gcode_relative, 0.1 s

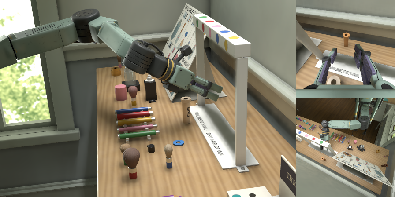R 917 -146 102, 80 28 -53, 33 -94 0, 50. Camera 705 -1260 517, 3 93 -36, 100 -6 -7

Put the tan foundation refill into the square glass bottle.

G91 G1 X9.2 Y3.8 Z-2.0
